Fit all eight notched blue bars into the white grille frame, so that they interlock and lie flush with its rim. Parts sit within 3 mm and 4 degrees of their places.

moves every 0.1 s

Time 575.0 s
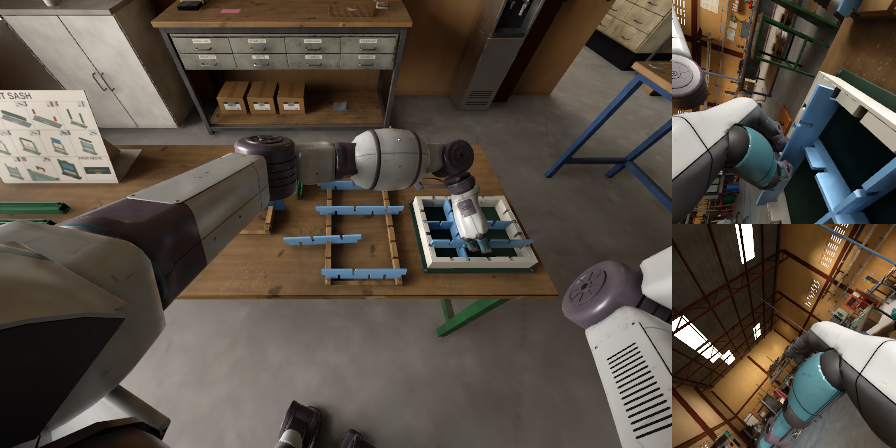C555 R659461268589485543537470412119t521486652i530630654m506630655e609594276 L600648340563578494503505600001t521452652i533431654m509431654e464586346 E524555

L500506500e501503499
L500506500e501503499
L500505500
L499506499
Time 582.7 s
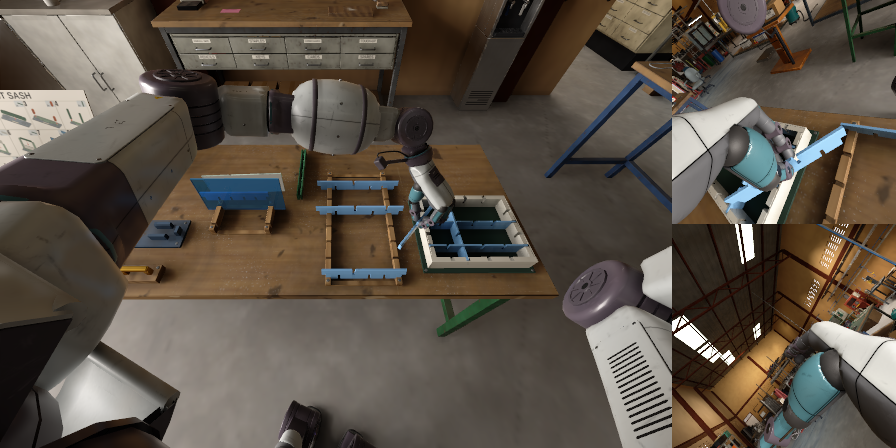C555 R659461268589485543537470412119t521486652i530630654m506630655e609593276 L562635350502600502423500564001t522454653i533432654m508433654e434560355 E524555

L558500503501480499500e542498503
L558500504501480499500e543496501
L559499504500481499500e546494500
L559500504500481499500e547494498
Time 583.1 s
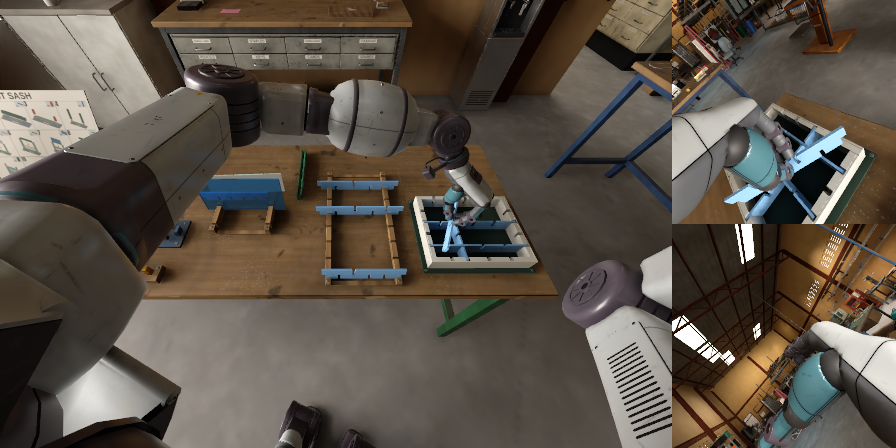C555 R659461268589485543537470412119t521486652i530630654m506630655e609593276 L585635352501600502409500541001t522454653i533432654m508433654e452559356 E524555

L559501503500480499500e548494496
L559500504501480499500e549492493
L557501504501481499500e549494491
L552504504501483499500t500486495m500509496e547497489
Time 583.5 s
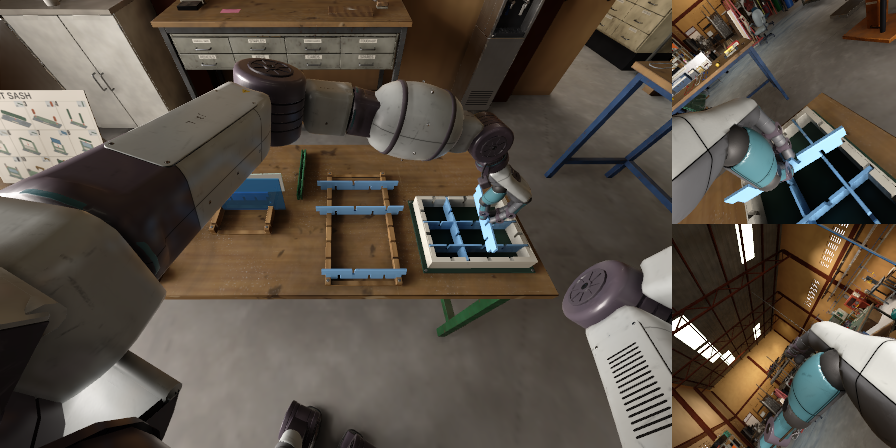C555 R659461268589485543537470412119t521486652i530630654m506630655e609593276 L609635353500600500401500515001t522454653i533432654m508433654e473556353 E524555

L540508504501486499500e537500489
L528509503502491499500e525502491
L513508502502495499500e512503495
Le503502499
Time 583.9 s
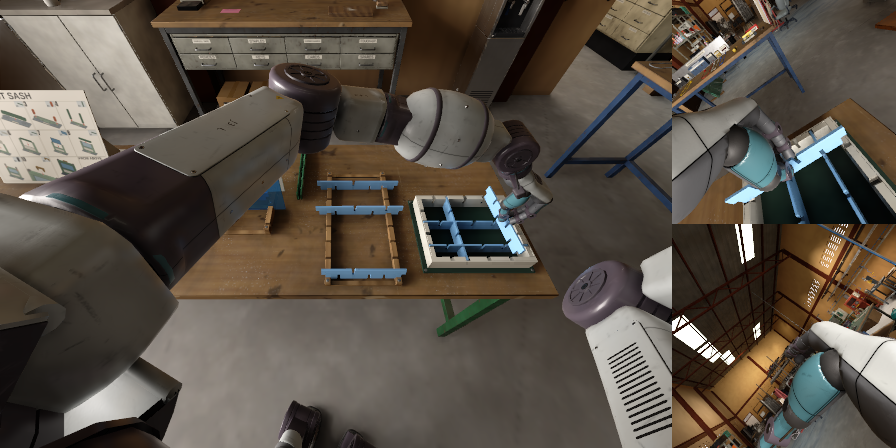C555 R659461268589485543537470412119t521486652i530630654m506630655e609593276 L622638353500600501400500500001t522454653i533433654m510433655e485557350 E524555

hold
hold
hold
hold
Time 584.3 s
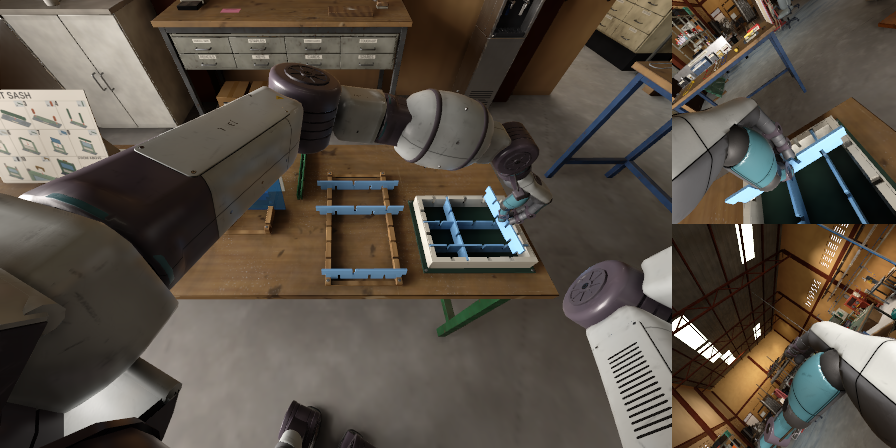C555 R659461268589485543537470412119t521486652i530630654m506630655e609593276 L622638353501600501400501500001t522454653i533433654m510433655e485557350 E524555

L500501500500501499500
L500502500500502498500
L499502500501502498500
L499502499501502498500
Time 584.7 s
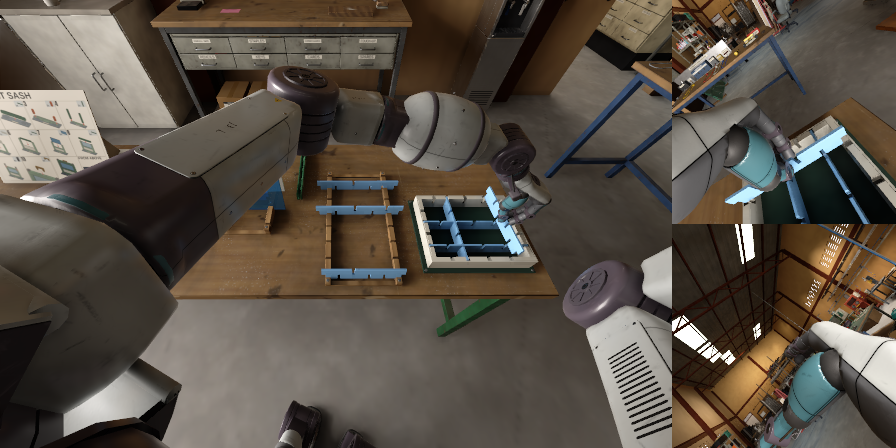C555 R659461268589485543537470412119t521486652i530630654m506630655e609593276 L622639353503600502400503502001t522454653i533433654m510433655e484558350 E524555

L500503499501502498500
L501505500
L501506500
L500506500
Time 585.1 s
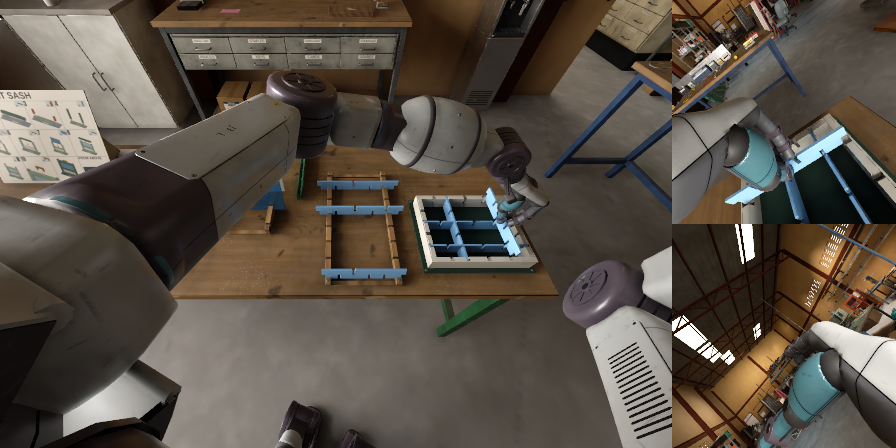C555 R659461268589485543537470412119t521486652i530630654m506630655e609593276 L622641353505600503400505504001t522454653i533433654m510433655e483560350 E524555

L499506500
L500505500
L500505499
L500505499i499506498
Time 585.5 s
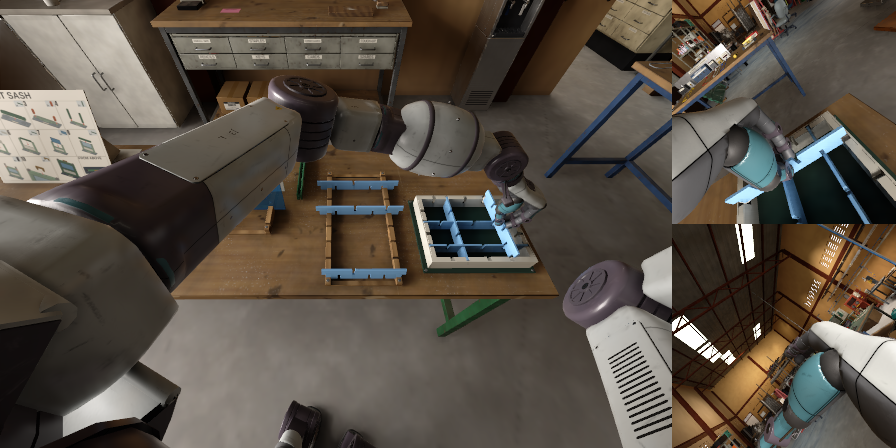C555 R659461268589485543537470412119t521486652i530630654m506630655e609593276 L622643353505600503400505504001t522454653i533433654m510433655e483562349 E524555

L500506500
L500506500
L500506500
L500505500
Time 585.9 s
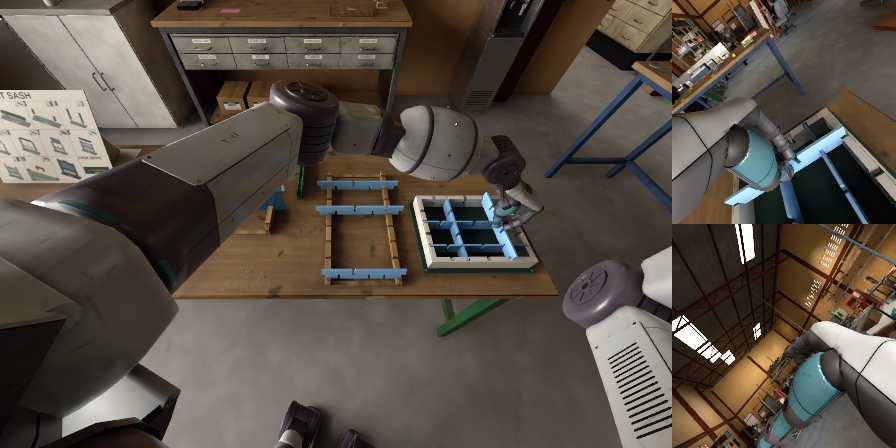C555 R659461268589485543537470412119t521486652i530630654m506630655e609593276 L622646353505600503400505504001t522454653i533432654m510433655e484563349 E524555

L500505500e501500499
L500505500e501500499
L500505500e501502499
L500506500e501504499
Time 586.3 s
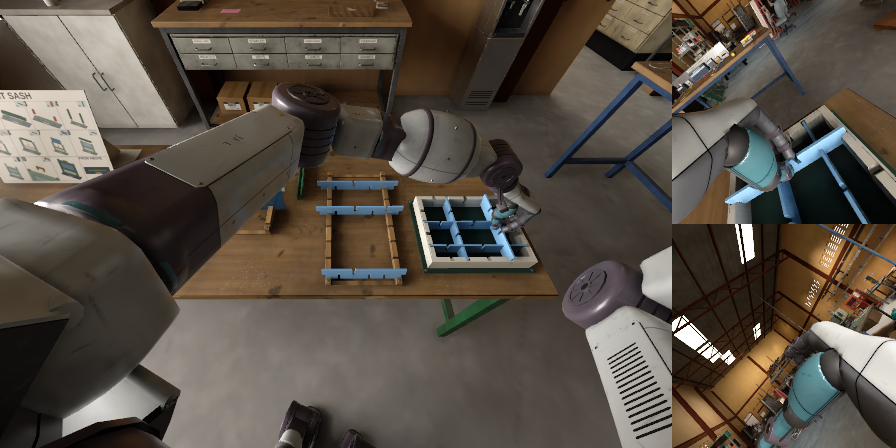C555 R659461268589485543537470412119t521486652i530630654m506630655e609594276 L622648353505600503400505504001t522454653i533432654m510433655e484564348 E524555

L500506500e501503499
L500506500e501503499
L500506500e501503499
L499505500
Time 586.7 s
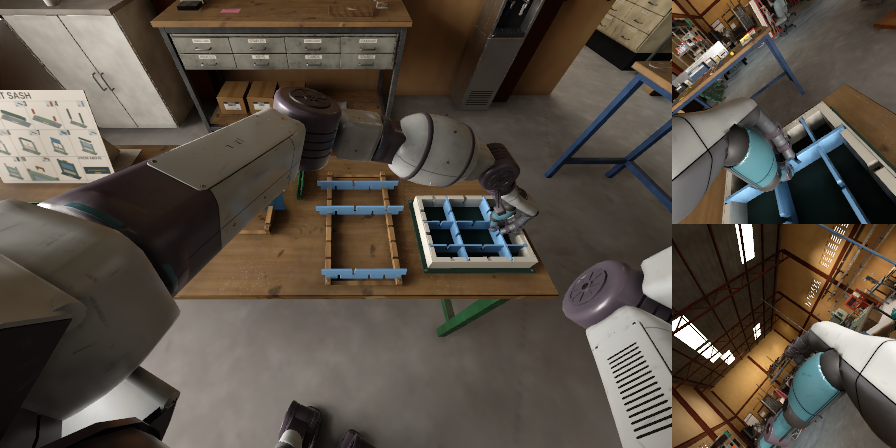C555 R659461268589485543537470412119t521486652i530630654m506630655e609593276 L622651353505600503400505504001t522454653i533432654m510433655e485566348 E524555

L500503500
hold
hold
hold
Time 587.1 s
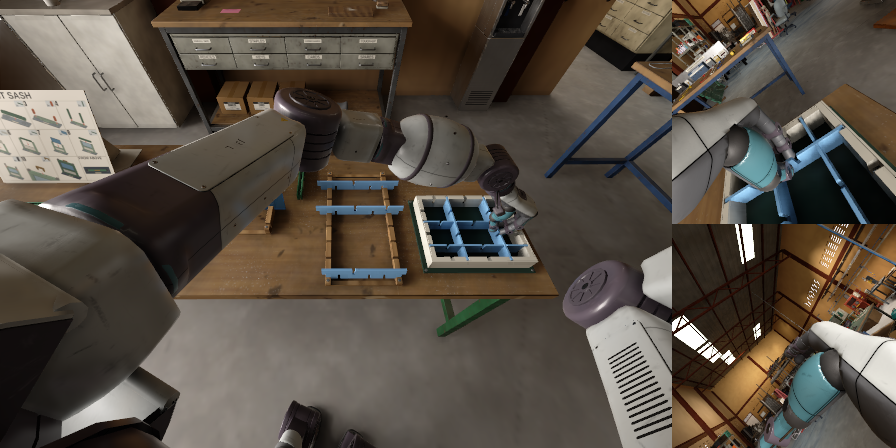C555 R659461268589485543537470412119t521486652i530630654m506630655e609593276 L622651353505600503400505504001t522454653i533432654m510433655e485566348 E524555

L500501500t500491497i499504499m499505497
L500499500t500499500i500501500m500501500
Lt500501500i500499500m500499500
L500496500
L500488500t500500499i500499500m500499500
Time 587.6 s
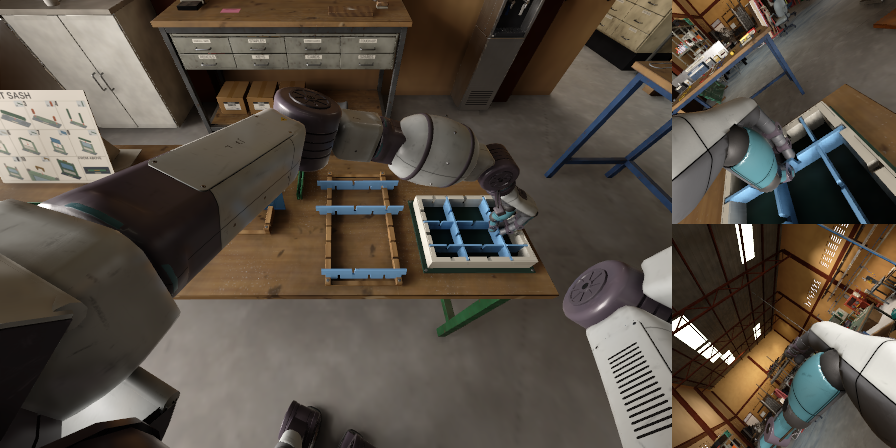C555 R659461268589485543537470412119t521486652i530630654m506630655e609593276 L622651353505600503400505504004t522456653i533431654m510432655e484565348 E524555

L498479501500499500500t500501500i500499500m500499500
L487473503502494500500t500504500i500495500m500496500
L475474505505489500500t500508500i500491500m500490499
L465481506506485501500t500507500m500490499e468475514
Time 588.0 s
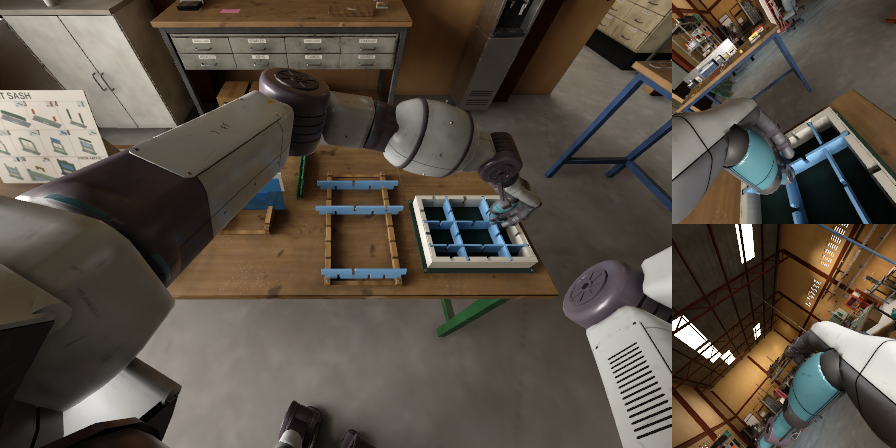C555 R659461267589485543537470412119t521486652i530630654m506630655e609593276 L617641355505600506400505496012t522459653i533427654m510428655e478558352 E524555

L461492506506483502500t500504500i500494500e468486511
L460498507507481502500e469497508
L460502507507481503500e472504505
L461501507507481503500e475504503
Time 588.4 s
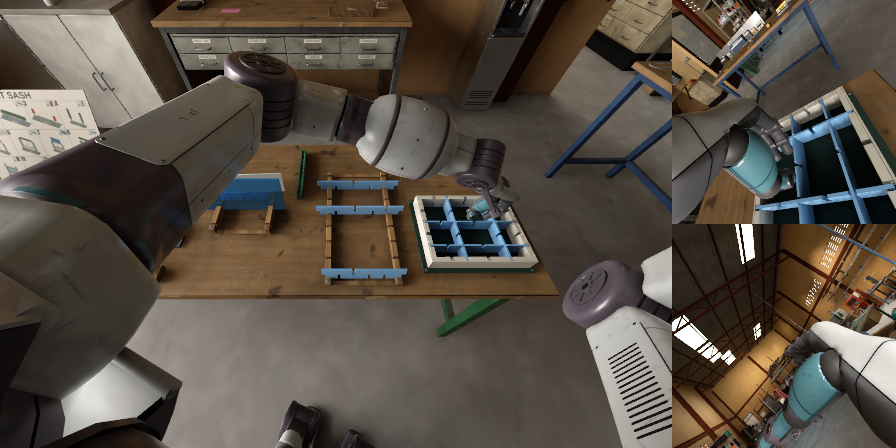C555 R659461268589485543537470412119t521486652i530630654m506630655e609593276 L601639358500599516404504471022t522464653i533421654m510421654e465555355 E524555

L461500507507481504500m499500500e479503502
L460501507507481504500e483503502
L460501507506481505500e486501502
L460501508506481506500e489500501
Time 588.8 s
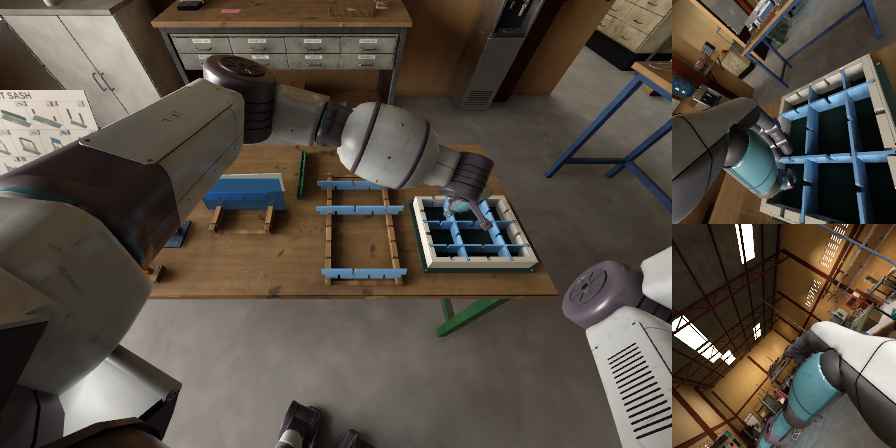C555 R659461268589485543537470412119t521486652i530630654m506630655e609593276 L586639361492597523413504450023t522464653i533421654m509421654e456557356 E524555

L461501508506481506500e492500501
L461502508505481507500e494500500
L461503507505481507500e496501500
L462500508505481507500e497499500
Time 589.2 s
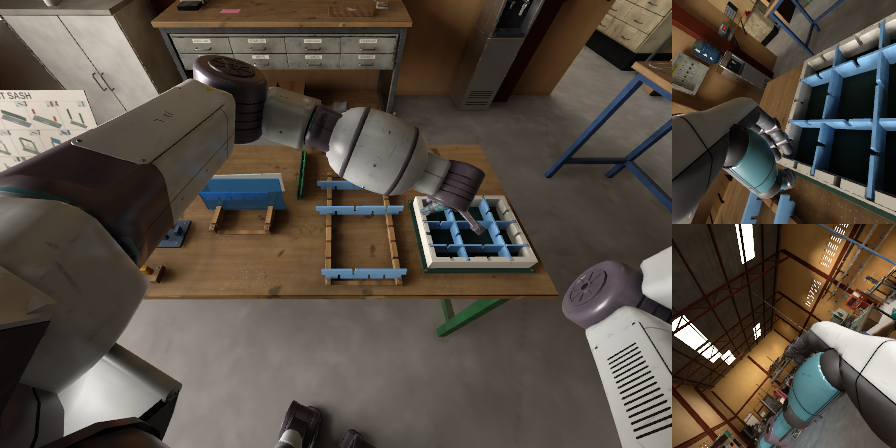C555 R659461268589484543537470412119t521486652i530630654m506630655e609593276 L567639365477594526432503427023t522464653i533421654m509421654e452557356 E524555

L461502508504481508500e498501500
L461502509503481509500e498501500
L460502509503481509500e498502500
L460502508502481509500e497503500
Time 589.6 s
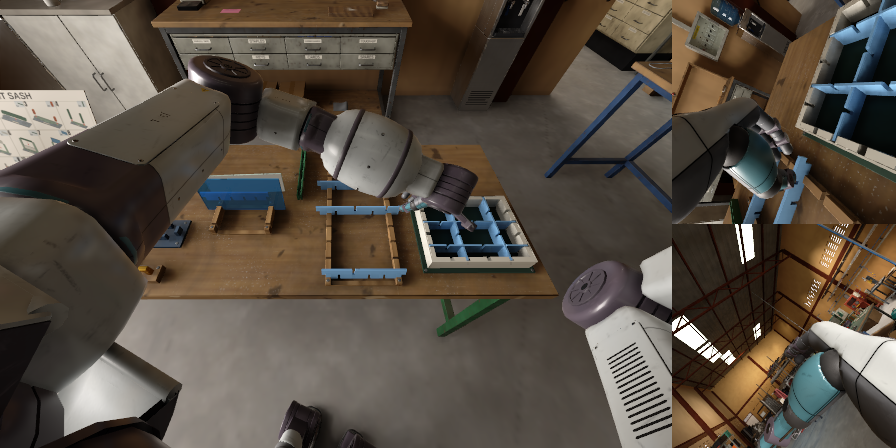C555 R659461268589485543537470412119t521486652i530630654m506630655e609594276 L553639368464590523450502413023t522464653i533421654m509421654e450557357 E524555

L461502509502481508500e497503500
L461502509502481509500e497503499
L461503509501481509500e496505499
L462503509500481509500e497500500
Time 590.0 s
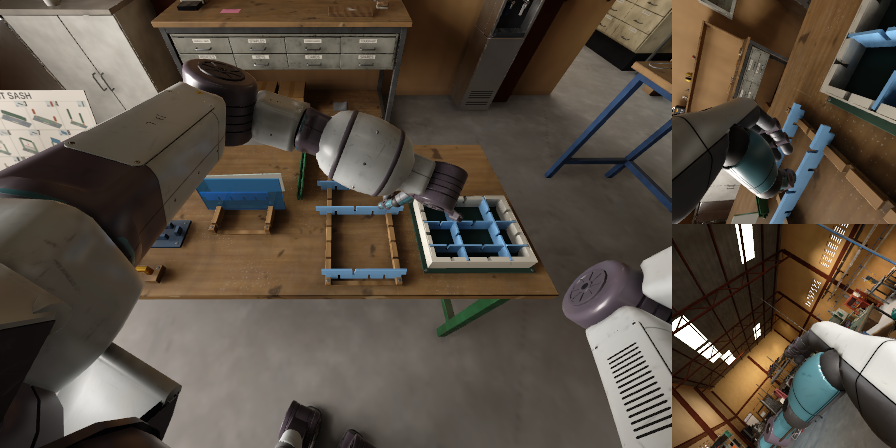C555 R659461268589485543537470412119t521486652i530630654m506630655e609593276 L534639372448585513478501402023t522464653i533421654m509421654e447559356 E524555

L464506509500482508500e501490502
L472508508500486507500e505483503
L481510506499490505500e508485502
L491508502e506492501
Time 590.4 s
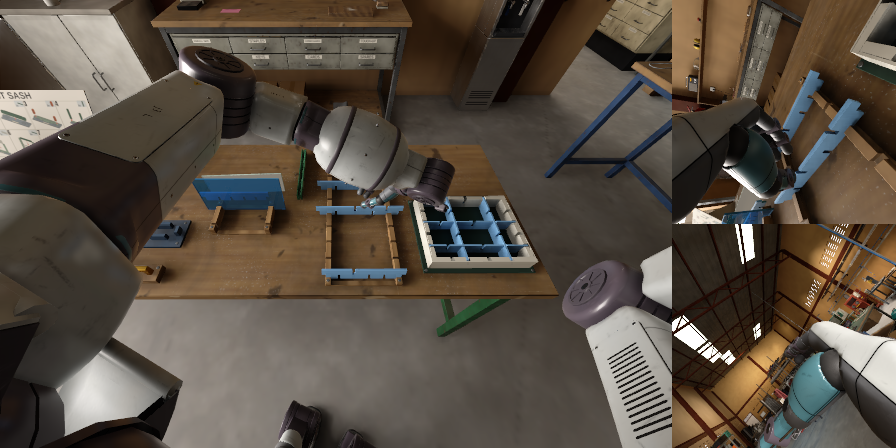C555 R659461268589485543537470412119t521486652i530630654m506630655e609593276 L523642374441580502497501400023t522464653i533421654m509421654e448554357 E524555

L497502501
hold
hold
L500506500i500501500m500501500e504499500
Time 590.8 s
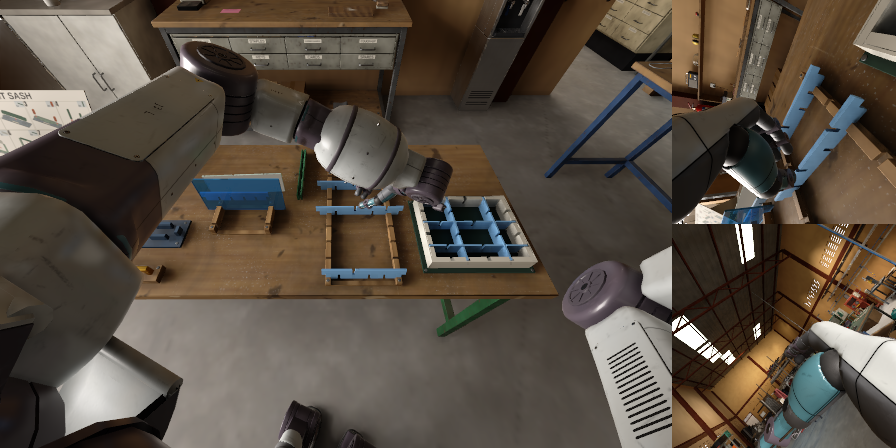C555 R659461268589485543537470412119t521486652i530630654m506630655e609594276 L521643374439580500500500400023t522464653i533421654m509421654e448553357 E524555

L500512500t500496500i500504500m500504500e507498500
L500516500e510496501
L500516500t500501500i500499500m500499500e509499500
L500516500t500497499i500501499m500501499e506505499
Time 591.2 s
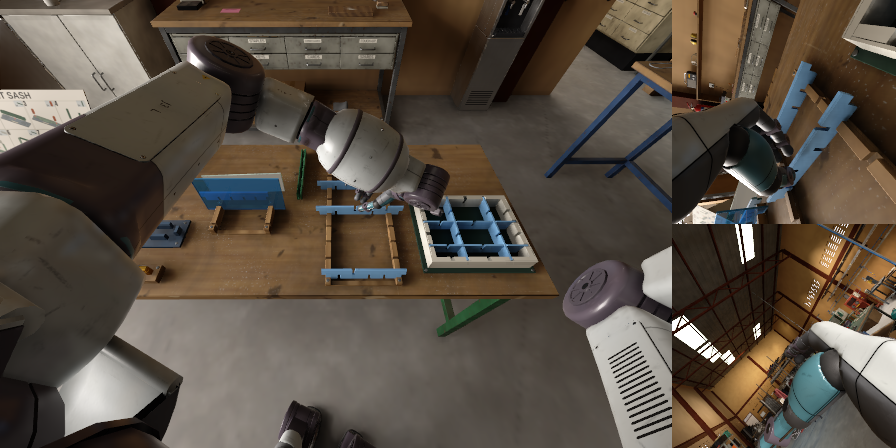C555 R659461268589485543537470412119t521486652i530630654m506630655e609593276 L521649374439579500500500400017t522461653i533424654m509424654e451552357 E524555

L500514500t500501500i500501500m500501500e503507498
L499512500t500499500i501500500m500501500
L500507500t500494499i500502500m500502500
L500504500t501487497i499506499m500505498
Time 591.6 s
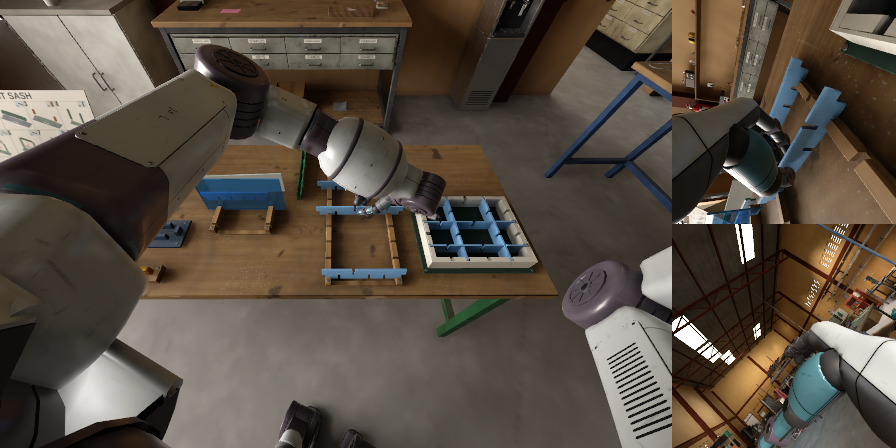C555 R659461268589485543537470412119t521486652i530630654m506630655e609594276 L521654374439579500500499400015t522460652i534424654m509424654e452555357 E524555

Lt501486496i499507498m500506498
Lt501490497i499506498m500505498
Lt499509503i501495502m500497502
Lt499508503i501495502
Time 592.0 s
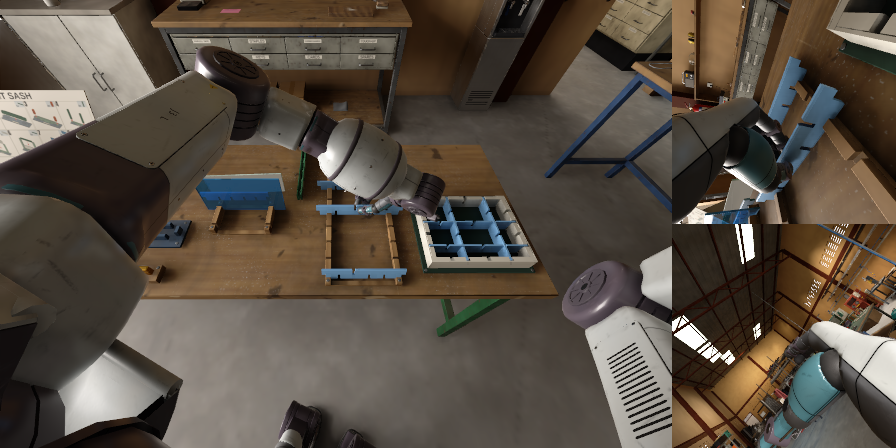C555 R659461268589485543537470412119t521486652i530630654m506630655e609594276 L521654374439579500499499400004t522453651i533429653m509427653e452555357 E524555

Lt500499500i500499500m500501500
L500500500t501487496i499507498m500507497
Lt502484495i499508498m500508497
Lt499505502i501500501m500498501
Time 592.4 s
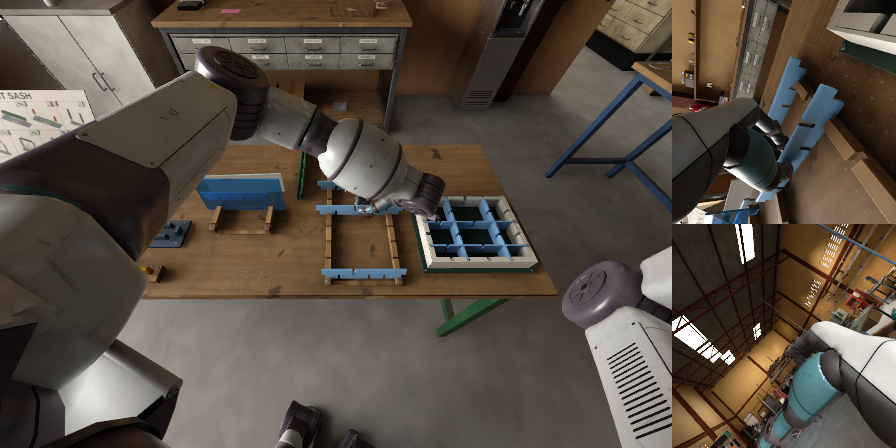C555 R659461268589485543537470412119t521486652i530630654m506630655e609594276 L521654374439579500500499400002t522452651i533430653m509428653e452555357 E524555

Lt500502501i501497501m500499501
Lt500495499i500500499m499502500
Lt501486496i499505498m499507498
Li499506498m499507497
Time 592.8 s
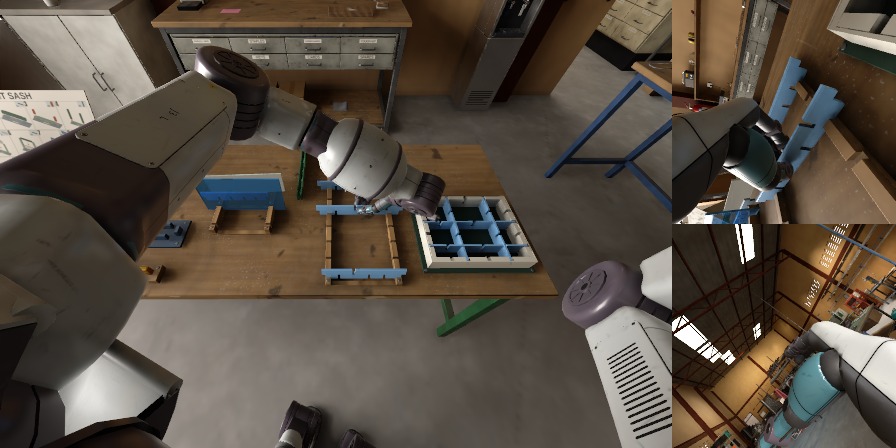C555 R659461268589485543537470412119t521486652i530630654m506630655e609594276 L521654374439579500500499400003t522452652i533430653m509428654e452555357 E524555

Lm500507497
L500498500t502488496i499505499m500507497
L500490500
L501480500t501488496
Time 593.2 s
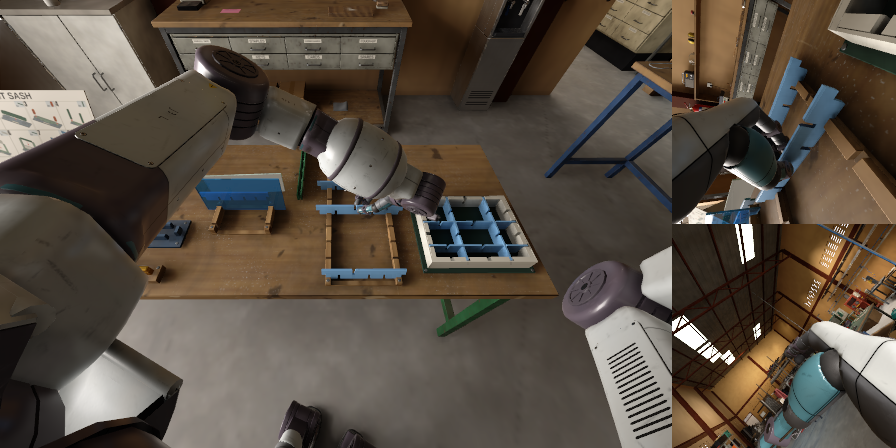C555 R659461268589485543537470412119t521486652i530630654m506630655e609594276 L521654374439579500499499400002t522451652i533430654m509429654e452554357 E524555

L502470500500501500500
L504465499500504500500e496476504
L508470498500510500500
L514480496500516501500
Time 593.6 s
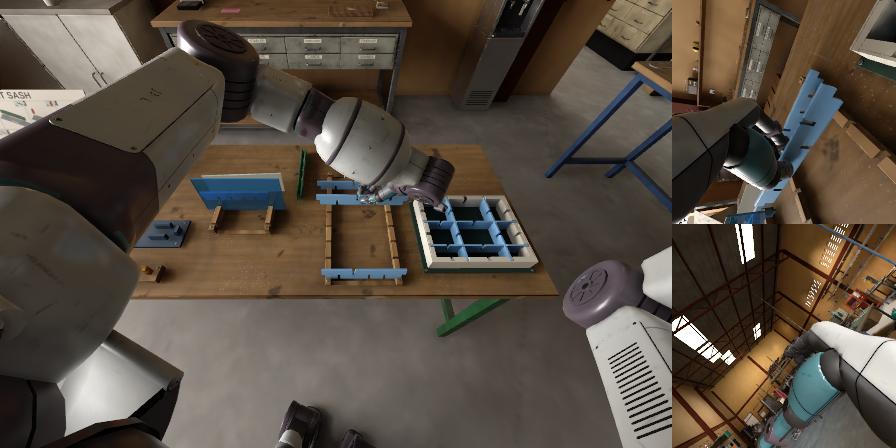C555 R659461267589485543537470412119t521486652i530630654m506630655e609593276 L523640374440580504493500400001t522451652i533430654m509430653e450546358 E524555

L516490496500518501500
L517497496500519500500
L516500497500519500500e500490500
L515500497500520500500e500489500
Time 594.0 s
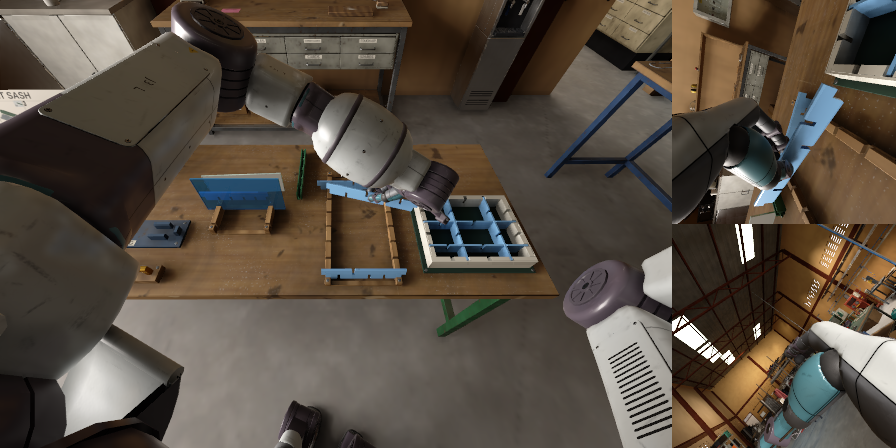C555 R659461268589485543537470412119t521486652i530630654m506630655e609593276 L529638373442579521466500406001t522451652i533430654m509430654e450542358 E524555

L515499497500520500500t501487496i499506498e499490500
L515501496499519500500e496492501
L515499498499519499500e496491500
L515500498500519499500
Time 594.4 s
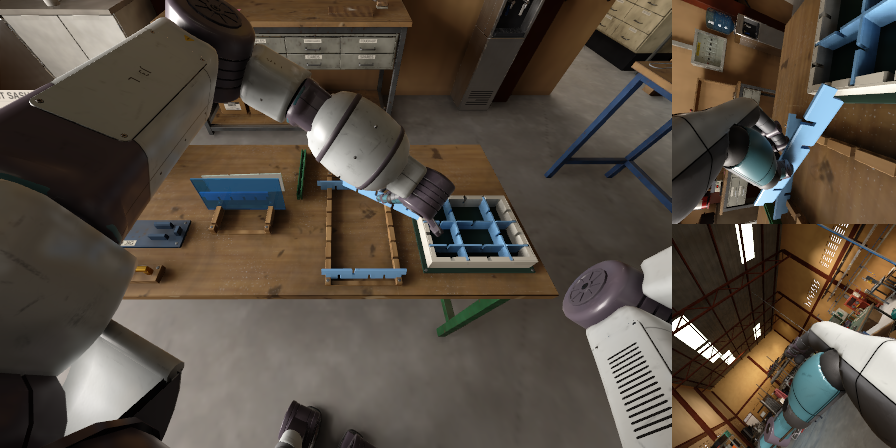C555 R659461268589485543537470412119t521486652i530630654m506630655e609593276 L536638373450579536442499419001t522451652i533430654m509429654e450538359 E524555

L515500498500520499500
L515501497499520500500
L515499498500519500500e492491501
L515499498500519500500e494491500
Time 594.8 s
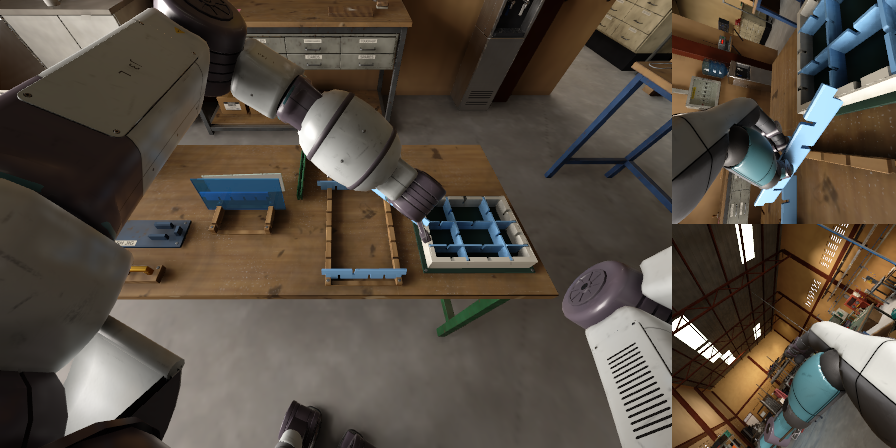C555 R659461268589485543537470412119t521486652i530630654m506630655e609593276 L543638372462579548421500438001t522451652i533430654m509429654e447535359 E524555

L514500498499520500500e491491500
L515499499499520499500e489492500
L514501499499519499500e490494500
L514500499500519499500e490493500
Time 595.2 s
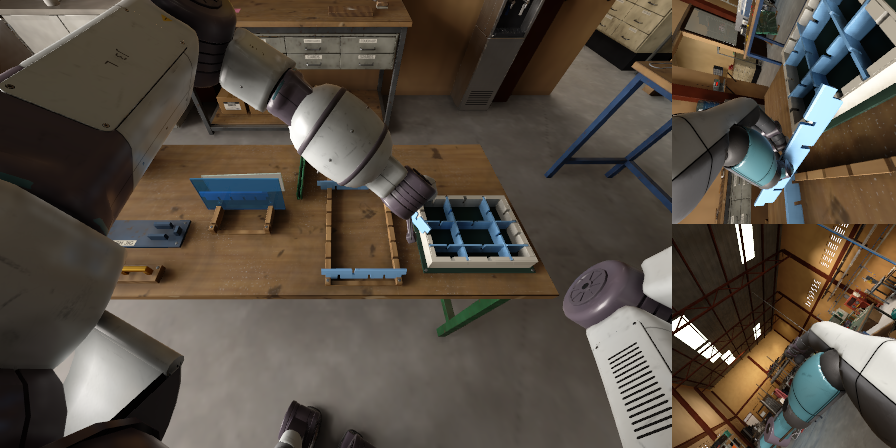C555 R659461267589485543537470412119t521486652i530630654m506630655e609593276 L550638372476579557407499462001t522451652i533430654m509429654e444531359 E524555

L515499500500519499500e489494500
L515500499499520500500e485501500
L515500500499520500500e484509499
L515500500500520499500
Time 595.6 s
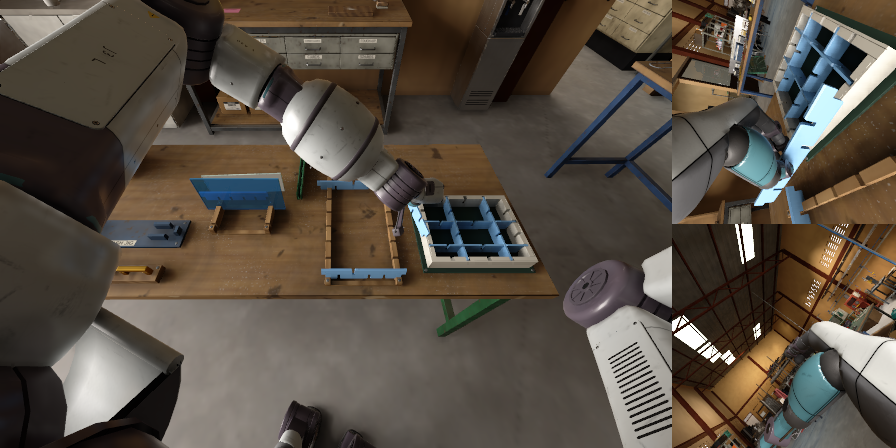C555 R659461268589485543537470412119t521486652i530630654m506630655e609593276 L557638371493579561401499489001t522451652i533430654m509429654e440531359 E524555

L514500500500519499500
L515500500499519500500
L516499501499520500500
L516499501499520499500
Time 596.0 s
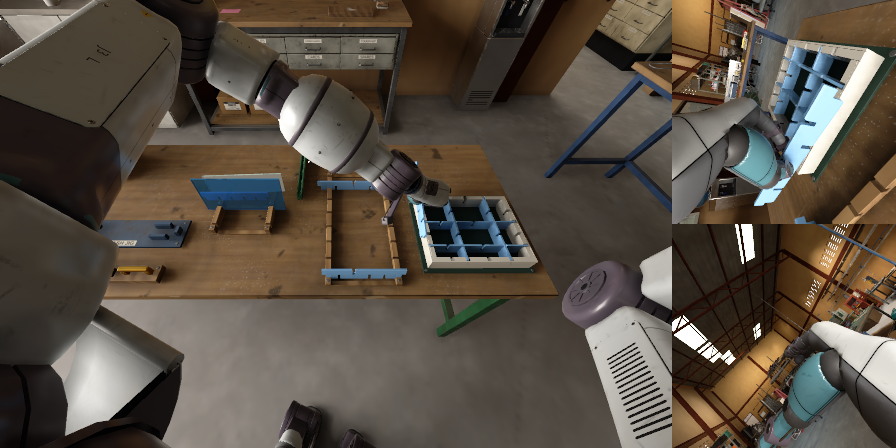C555 R659461268589485543537470412119t521486652i530630654m506630655e609594276 L564638371510578561402499517001t522451652i533430654m509429654e438530358 E524555

L515500501499519499500
L516500501499519500500
L516499501500520500500t500488495i499507497m499506498
L516499501500520500500
